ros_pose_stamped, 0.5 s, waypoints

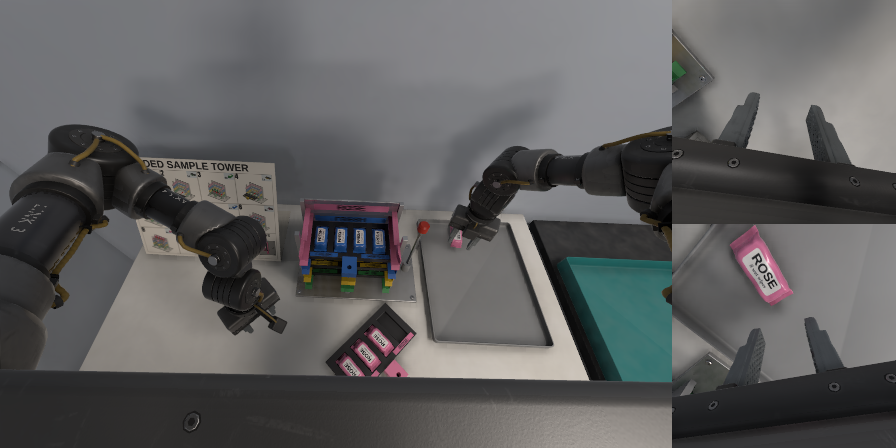R 541 -356 67, -3 0 -100, -46 -89 1, 43. L 299 180 113, 0 0 -100, -69 73 0, 51. Base. Head 1 56. Camera 121 1 772, 56 1 -83, 2 -100 0
right_pose: {position: {x: 0.5414, y: -0.3565, z: 0.0669}, orientation: {x: 0.972, y: -0.236, z: -0.013, w: 0.001}}
right_gripper: {position: 0.0432}
left_pose: {position: {x: 0.2990, y: 0.1796, z: 0.1132}, orientation: {x: -0.369, y: 0.929, z: 0.002, w: 0.001}}
left_gripper: {position: 0.0506}
base: {forward: 0.0000, left: 0.0000, turn_left: 0.000}
head: {pan: 0.017, tilt: 0.976}

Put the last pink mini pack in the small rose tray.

right_pose: {position: {x: 0.5936, y: -0.3720, z: 0.0493}, orientation: {x: 0.993, y: -0.118, z: 0.000, w: 0.002}}
left_pose: {position: {x: 0.2989, y: 0.1799, z: 0.1130}, orientation: {x: -0.369, y: 0.929, z: 0.002, w: 0.000}}
